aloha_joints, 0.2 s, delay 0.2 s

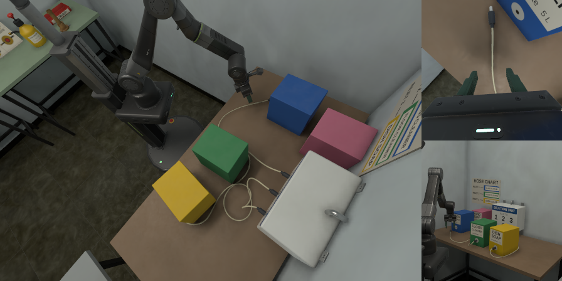R joints -8 48 84 6 36 -18, 628 28 94, 20 9 -97, 38 -93 0, 60. Torso joints 487. Base. Camera 673 -610 946, -21 39 -90, 97 15 -17
[-0.141, 0.833, 1.464, 0.097, 0.628, -0.319, 0.54, 0.487, 0.000, 0.000, 0.000]

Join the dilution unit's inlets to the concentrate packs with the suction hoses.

[-0.161, 0.915, 1.250, 0.196, 0.613, -0.446, 0.54, 0.487, 0.000, 0.000, 0.000]
